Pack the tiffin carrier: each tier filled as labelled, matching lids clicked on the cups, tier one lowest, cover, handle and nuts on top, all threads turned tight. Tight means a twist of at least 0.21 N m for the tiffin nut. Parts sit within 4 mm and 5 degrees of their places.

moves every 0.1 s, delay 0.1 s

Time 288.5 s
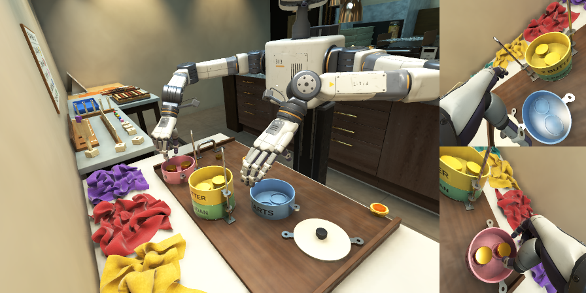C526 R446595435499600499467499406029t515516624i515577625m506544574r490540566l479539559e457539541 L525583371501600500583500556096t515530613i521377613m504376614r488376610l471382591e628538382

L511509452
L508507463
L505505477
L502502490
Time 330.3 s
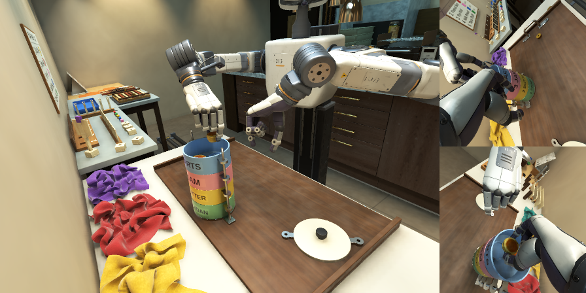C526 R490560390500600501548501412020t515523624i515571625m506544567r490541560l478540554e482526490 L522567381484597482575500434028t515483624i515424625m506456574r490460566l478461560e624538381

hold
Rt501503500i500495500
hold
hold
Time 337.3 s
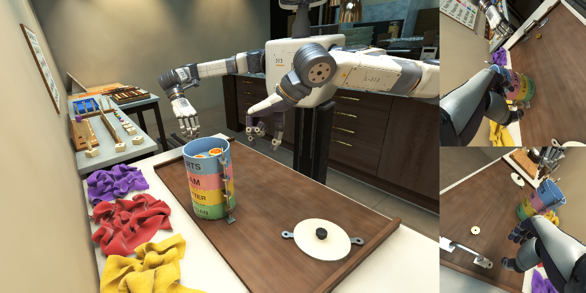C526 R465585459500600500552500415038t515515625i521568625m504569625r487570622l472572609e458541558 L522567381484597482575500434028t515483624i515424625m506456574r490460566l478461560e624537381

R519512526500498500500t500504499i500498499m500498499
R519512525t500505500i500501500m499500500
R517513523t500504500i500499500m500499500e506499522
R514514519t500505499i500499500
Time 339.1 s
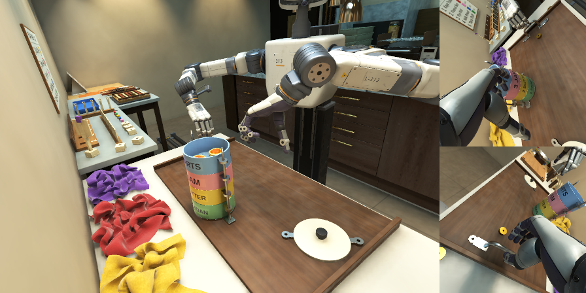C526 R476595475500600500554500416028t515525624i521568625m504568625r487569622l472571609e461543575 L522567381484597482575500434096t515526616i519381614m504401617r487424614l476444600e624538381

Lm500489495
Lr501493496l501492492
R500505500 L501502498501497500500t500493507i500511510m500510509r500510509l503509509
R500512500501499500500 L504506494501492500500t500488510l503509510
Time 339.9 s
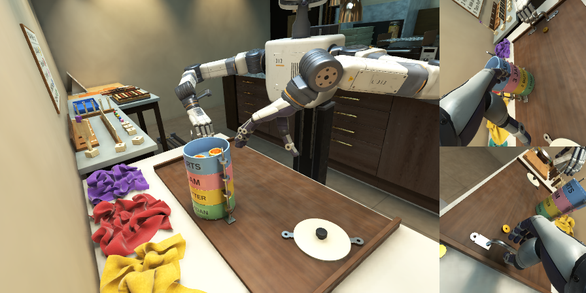C526 R476600475500600501555500416028t515525624i521568625m504568625r487569622l472571609e461545574 L525570378487597482585502448096t515524616i521384619m504384621r488384617l472389598e629538382

R500502500 L514519481505473501500t500497502i500513503m500513502r500512502
L514519481504473501500t500495502i500512501m500511500r500512501l500509504
L514519481504473500500t500491504i500512500m500512500r500512500l500510504e519500504
L515519481504472500500t500488505i500511500m500512500r500512500l500509502e517500504
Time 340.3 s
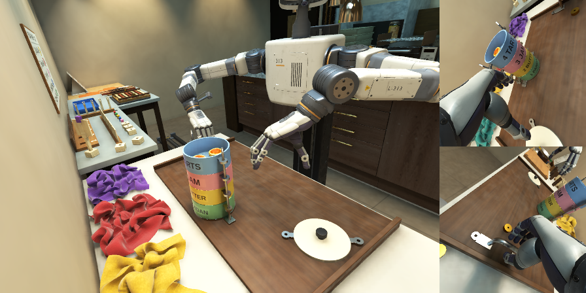C526 R476602475500600500555500416028t515525624i521568625m504568625r487569622l472571609e462546574 L531578371492598484598505482096t515519620i521403626m504401625r488401622l472404607e638540384

L515518481504472500500i500513500m500512500r500511500l500516502e513499503
L514519481504473501500t500491502i500512500m500512500r500512500
L514518481504473501500t500493501i500512500m500512500r500512500l500509500
L515519481505472501500t500488500i500505500m500511500r500511500
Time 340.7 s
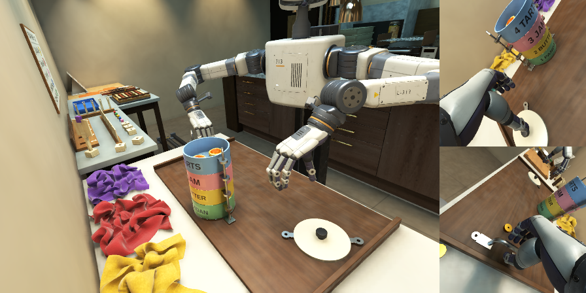C526 R476602475500600500555500416028t515525624i521568625m504568625r487569622l472571609e461547574 L537585364497599488598506520076t515507624i521418625m504416625r488415622l472420610e644540385

L515519481505472500500t500489500i500505500m500505500r500505500
L515519481504472500500t500490500i500503500m500504500r500503500
L513517483504473500500t500490500i500503500
L511514485504473500500t500489500
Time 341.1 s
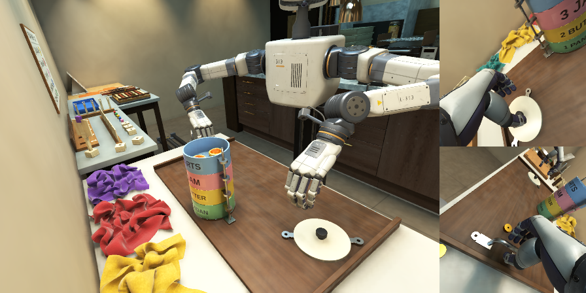C526 R476602475500600500555500416028t515525624i521568625m504568625r487569622l472571609e461547574 L543592356500600493584504555054t515494625i521425625m504425625r488425622l472424609e646542386

L509513487504474500500t500489500r500501500
L509515487503477501500t500498500i500502500
L510519487503483500500t500497500i500503500m500501500
L509521489502491500500t500497500i500501500m500501500
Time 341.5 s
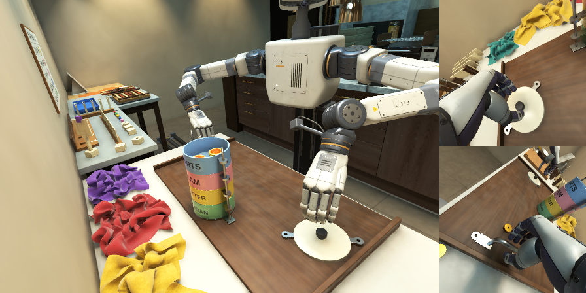C526 R476602475500600500555500416028t515525624i521568625m504568625r487569622l472571609e462547574 L547598351500600499560501580041t515483625i521427625m504427625r488426622l472424609e644544386

L506517493t500493499i500502500
L503510497t500497500i500498500m500499500
hold
L500500500
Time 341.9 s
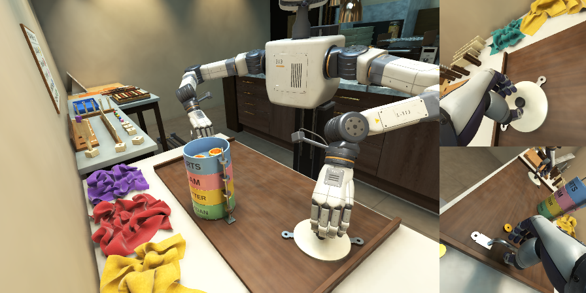C526 R476602475500600500555500416028t515525624i521568625m504568625r487569622l472571609e461547574 L550605348500600501553499585036t515479624i521429625m504428625r488426622l472424609e644546386

hold
L500501500
L500507500
L500514500499500500500e498501500
L499518500
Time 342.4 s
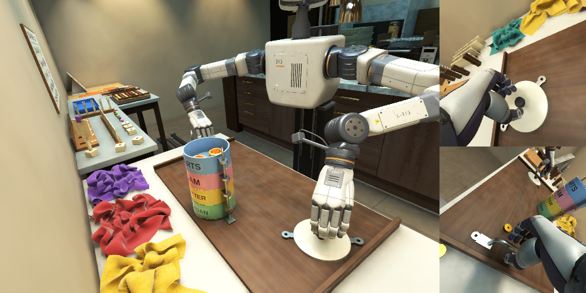C526 R476602475500600500555500416028t515525624i521568625m504568625r487569622l472571609e461547574 L550605348500600500554500584038t515480625i521427625m504427625r488426622l472424609e644546386

L499517500
L500512500
L500505500
hold
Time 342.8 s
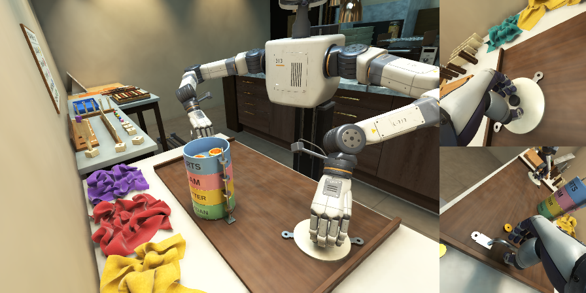C526 R476602475500600500555500416028t515525624i521568625m504568625r487569622l472571609e462546574 L550612348500600500554500584038t515480625i521427625m504427625r488426622l472424609e643547386

hold
Lt500487500i500512500m500512500r500512500l500511500
hold
Lt500488500i500512500m500512500r500512500l500511500
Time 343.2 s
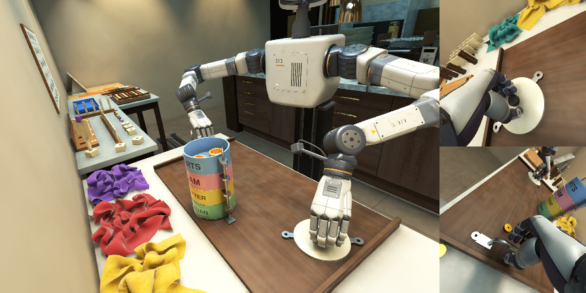C526 R476602475500600500555500416028t515525624i521568625m504568625r487569622l472571609e461546574 L550612348500600500554500584028t515475625i521432626m504432626r488431622l472429610e643547386

Lt500495498i500502499m500500499r500505500l501506500
Lt501488496i500504498m500501498
Lt501481493i499507497m500503497
L500497500t501481494i499509497m500505498
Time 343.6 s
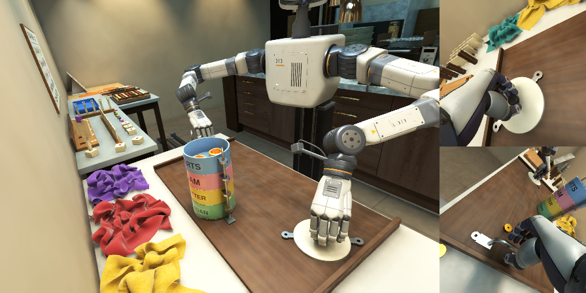C526 R476602475500600500555500416028t515525624i521568625m504568625r487569622l472571609e462546574 L550612348500600500554500584019t515469624i521436625m504434625r488439622l473438610e643547386

L500492500t501488497i499508498r500501500l500501500
L500484500t501489497i500508498m501506498
L499477501
L499467501
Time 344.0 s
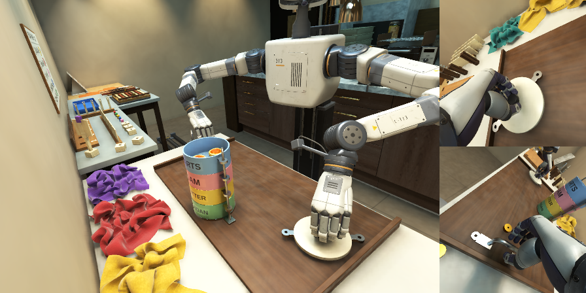C526 R476602475500600500555500416028t515525624i521568625m504568625r487569622l472571609e462546574 L550608348500600499554500584018t515469624i521436625m504435625r488440622l473439610e644547386

L498456501t501486495i499508497
L497446501t501484495i499509497m500507498
L495442503t502482494i499510497e498484498
L493442505e491483496
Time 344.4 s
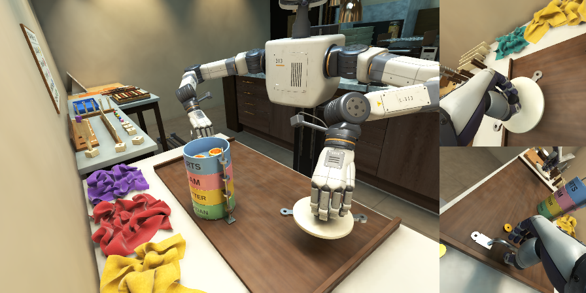C526 R476602475500600500555500416028t515525624i521568625m504568625r487569622l472571609e462546574 L549591348500600499554500584018t515468624i521436625m504435625r488440622l473439610e644543386

L490443506501500500500e489484496
L486445508t501483494e484485495
L482445510
L479450513500502500500
